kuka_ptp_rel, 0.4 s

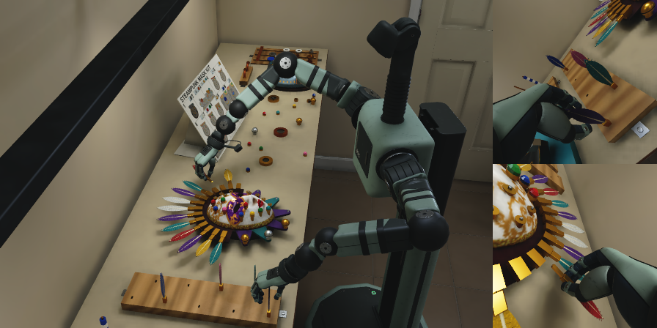R joints 118 29 24 83 4 -10 -52, 622 -212 83, 1 4 -100, 88 48 3, 4, tips 13 29 104, 19 46 105, 6 46 105, -8 36 47. L joints 159 71 8 111 34 -2 -73, 476 382 122, 1 0 -100, -96 27 -1, 27, tips 12 -19 104, 18 -59 105, 3 -59 105, -11 -59 102. Torso joints 768. Base. Camera 615 1317 1249, -7 -80 -59, -99 10 -1

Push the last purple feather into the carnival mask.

R: PTP_REL {A1 -2.96, A2 -0.41, A3 -0.03, A4 -1.65, A5 -1.21, A6 0.73, A7 -0.03}
R: GRIP(0.0)
L: PTP_REL {A1 0.01, A2 0.02, A3 -0.02, A4 0.10, A5 0.00, A6 0.09, A7 0.03}
L: GRIP(27.5)
